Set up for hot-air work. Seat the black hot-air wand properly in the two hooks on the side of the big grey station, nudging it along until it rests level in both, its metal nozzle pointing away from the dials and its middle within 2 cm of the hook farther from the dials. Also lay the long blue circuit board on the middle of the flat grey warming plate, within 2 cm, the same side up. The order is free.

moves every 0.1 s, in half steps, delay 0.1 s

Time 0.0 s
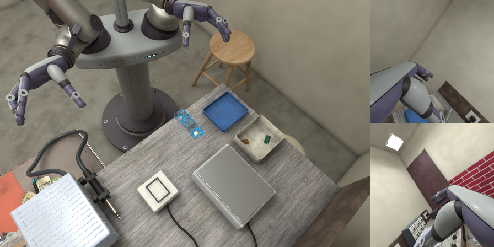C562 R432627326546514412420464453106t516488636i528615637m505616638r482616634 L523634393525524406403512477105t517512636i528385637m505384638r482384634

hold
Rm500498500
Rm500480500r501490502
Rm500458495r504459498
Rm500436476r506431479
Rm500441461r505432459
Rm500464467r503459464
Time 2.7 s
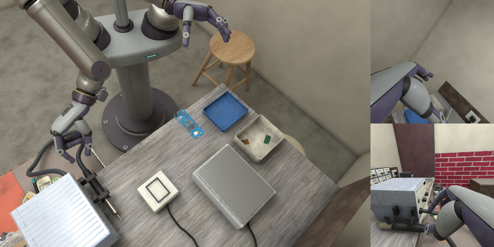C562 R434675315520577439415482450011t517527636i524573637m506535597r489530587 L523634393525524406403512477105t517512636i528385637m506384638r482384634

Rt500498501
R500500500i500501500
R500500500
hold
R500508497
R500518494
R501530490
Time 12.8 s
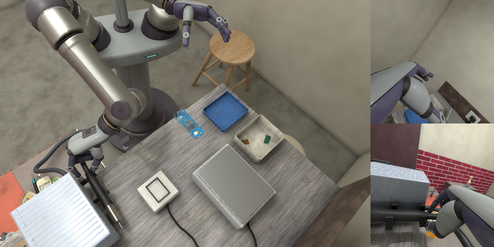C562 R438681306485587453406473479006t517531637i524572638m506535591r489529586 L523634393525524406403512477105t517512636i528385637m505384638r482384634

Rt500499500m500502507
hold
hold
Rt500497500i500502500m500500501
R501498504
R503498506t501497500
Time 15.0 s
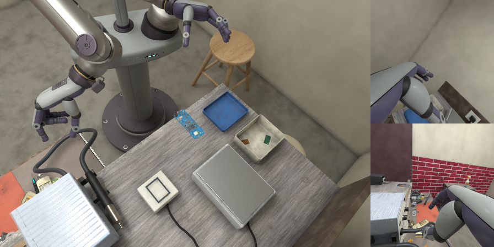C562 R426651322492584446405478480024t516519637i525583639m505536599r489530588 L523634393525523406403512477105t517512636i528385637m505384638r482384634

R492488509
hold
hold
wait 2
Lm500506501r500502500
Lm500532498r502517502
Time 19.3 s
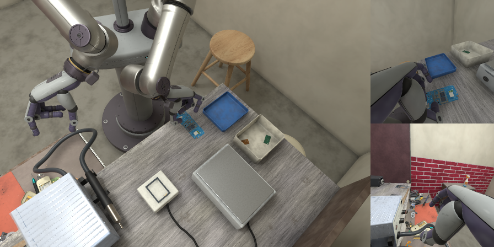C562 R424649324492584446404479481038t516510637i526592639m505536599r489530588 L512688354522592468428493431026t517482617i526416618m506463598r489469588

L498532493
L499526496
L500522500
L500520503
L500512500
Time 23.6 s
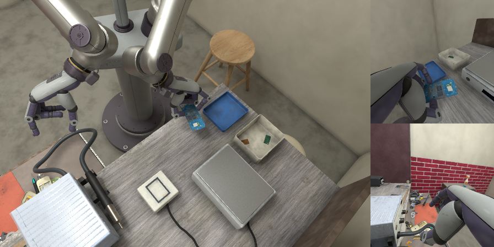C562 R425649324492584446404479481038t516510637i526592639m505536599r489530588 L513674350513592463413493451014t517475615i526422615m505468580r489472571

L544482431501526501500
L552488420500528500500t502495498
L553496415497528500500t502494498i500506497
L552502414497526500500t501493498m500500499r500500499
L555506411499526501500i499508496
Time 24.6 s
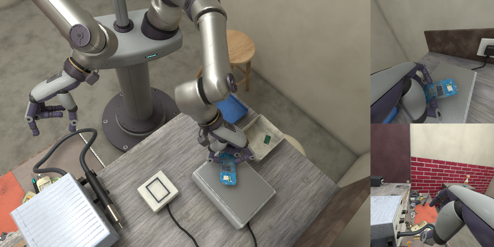C562 R425649324492584446404479481038t516510637i526592639m506536599r489530588 L539672307495593463400493496014t518475615i526422615m505468579r489472570

L519530466497510500500
L505534486
L499526496t500492497i499508496
L499518499t500495498i499505497m500500499
L500508500t500496499i499504498
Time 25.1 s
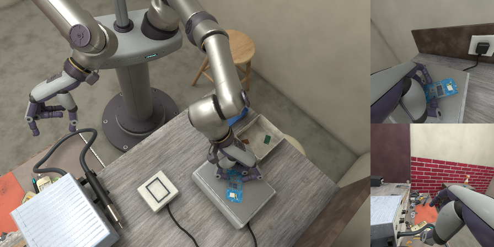C562 R425649324492584446404479481038t516510637i526592639m505536599r489530588 L544679299492592462400493505014t518475615i526421615m506468579r489472570

Lt501495499i500505498
Lt501494499i500506498
Lt501493498i499507497
Lt501494499i500505498
Lt500498499i500502499
Lt500501500i500499500
Lt500501501i500498500
Lt500502501i500497500
Lt500503502
Lt499507503i500495505m500500503r500500503
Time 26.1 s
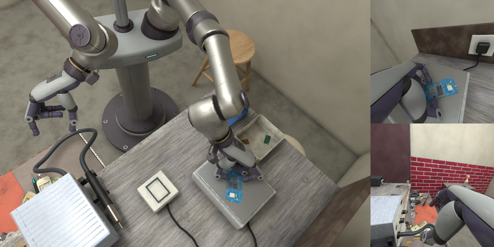C562 R425649324492584446404479481038t516510637i526592639m506536599r489530588 L544679299492592461400493505016t518476615i526419614m505468578r489472570

Lt499508503i500496504m500498510r500499510
Lt498508503m500498510r500499510
Lt498506501i500497502m500497510r500498510
L497510500t498506502i500496504m500497509r500498508
L497500500i500496504m500498508r500498507
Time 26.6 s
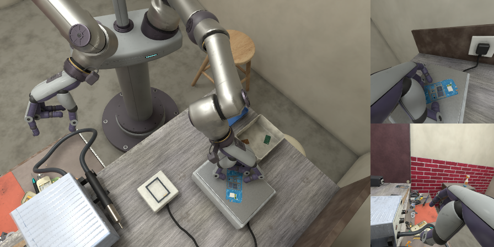C562 R424649324492584446404479481038t516510637i526592639m506536599r489530588 L544679299492592461400493505025t518483618i526416617m506465590r489471582

L497486500t497506502i500494507m500499506
L499466504t499503503i500494506m500500504
L496448513499500501500t500500504i500497505
L492448528493500502500t501499507i500498506
L490456543489500503500t501499505i500500504
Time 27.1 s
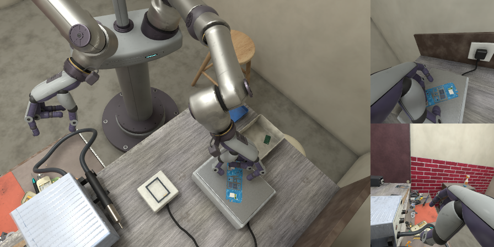C562 R425649324492584446404479481038t516510637i526592639m505536599r489530588 L543670301491591461400493505035t516488623i526410626m505464598r489469588

L488456558486500503500t501501505i500498507
L483454572485500505500t501503509i500500508
L480452581485500505500t500503507i500497507
L482458574486500503500t496505507i500495505
L486468558489500503500t500502503
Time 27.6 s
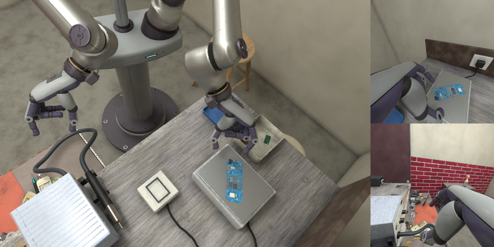C562 R424649324492584446404479481038t516510637i526592639m505536599r489530588 L539657318489584447401491506039t517491634i526407637m505464599r489469588

L491478541492500503500t501503502i500496501
L493488524t504503500
L497494509t500503500
hold
hold
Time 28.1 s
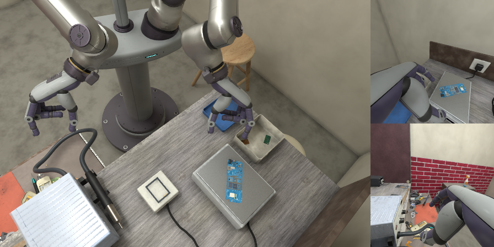C562 R424649324492584446404479481038t516510637i526592639m505536599r489530588 L537653326488581443401489506046t517496637i527402638m505464599r489469588

hold
hold
hold
hold
hold
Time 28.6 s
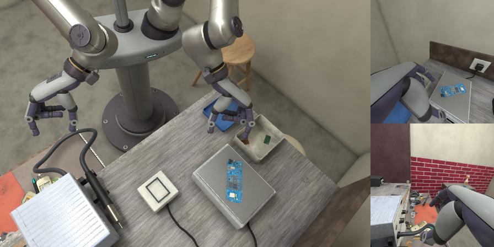C562 R424649324492584446404479481038t516510637i526592639m506536599r489530588 L537653326488581443401489506047t517496637i527402638m506464599r489469588

hold
hold
hold
hold
hold
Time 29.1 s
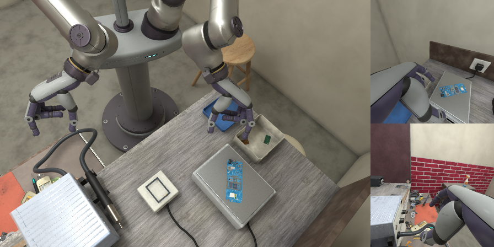C562 R424649324492584446404479481038t516510637i526592639m506536599r489530588 L537653326488581443401489506047t517496637i527402638m506464599r489469588

done
